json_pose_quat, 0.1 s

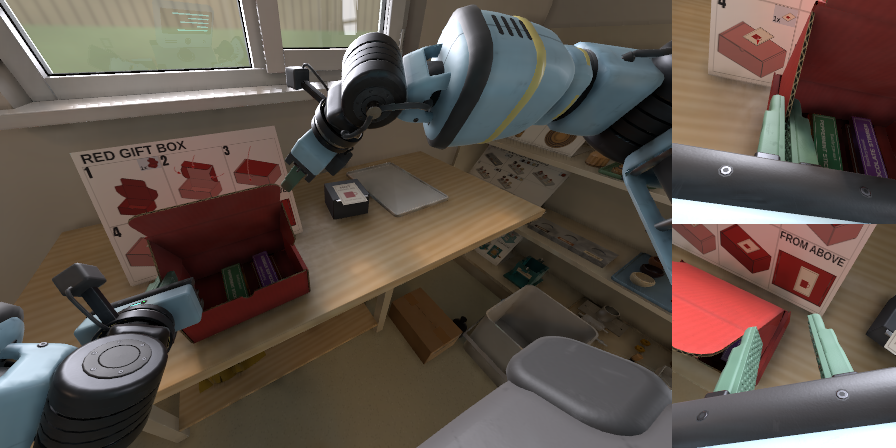R 597 -129 249, 59 33 -74, 63 -76 16, 43. L 553 121 132, 93 3 -36, 3 -100 -1, 2. Base. Head -25 39. Camera 227 -36 440, 70 -33 -63, -42 -91 0
{"right": {"position": [0.597, -0.129, 0.249], "rotation": [0.048, -0.868, -0.343, -0.356], "gripper": 0.043}, "left": {"position": [0.553, 0.121, 0.132], "rotation": [0.013, -0.826, -0.010, -0.563], "gripper": 0.002}, "base": [0.000, 0.000, 0.000], "head": [-0.437, 0.682]}

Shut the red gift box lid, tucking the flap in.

{"right": {"position": [0.612, -0.087, 0.268], "rotation": [0.067, -0.822, -0.485, -0.291], "gripper": 0.045}, "left": {"position": [0.554, 0.121, 0.132], "rotation": [0.010, -0.825, -0.012, -0.565], "gripper": 0.000}}
